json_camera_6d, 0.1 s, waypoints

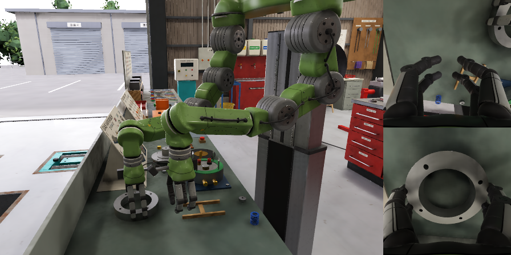R -193 264 899, 1 96 27, 32 26 -91, 126, tips 19 -78 143, 18 79 143, -18 78 143, -18 -79 143. L -29 222 746, 2 96 28, -36 -25 90, 29, tips 19 27 146, 18 -19 145, -18 -19 145, -18 19 145. Base. Camera 519, -1 -96 -28
{"right": {"position": [-0.193, 0.264, 0.899], "rotation": [0.946, -0.097, 0.310, 0.324, 0.256, -0.911], "gripper": 0.126, "thumb": [0.019, -0.078, 0.143], "index": [0.018, 0.079, 0.143], "middle": [-0.018, 0.078, 0.143], "ring": [-0.018, -0.079, 0.143]}, "left": {"position": [-0.029, 0.222, 0.746], "rotation": [-0.934, 0.113, -0.339, -0.357, -0.253, 0.899], "gripper": 0.029, "thumb": [0.019, 0.027, 0.146], "index": [0.018, -0.019, 0.145], "middle": [-0.018, -0.019, 0.145], "ring": [-0.018, 0.019, 0.145]}, "base": [0.000, 0.000, 0.000]}

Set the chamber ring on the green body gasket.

{"right": {"position": [-0.194, 0.265, 0.899], "rotation": [0.945, -0.098, 0.312, 0.326, 0.257, -0.910], "gripper": 0.126, "thumb": [0.019, -0.054, 0.150], "index": [0.018, 0.038, 0.152], "middle": [-0.018, 0.040, 0.151], "ring": [-0.018, -0.038, 0.152]}, "left": {"position": [-0.030, 0.222, 0.747], "rotation": [-0.934, 0.114, -0.338, -0.356, -0.251, 0.900], "gripper": 0.033, "thumb": [0.019, 0.027, 0.147], "index": [0.018, -0.027, 0.147], "middle": [-0.018, -0.027, 0.147], "ring": [-0.018, 0.026, 0.147]}, "base": [0.001, 0.000, 0.000]}
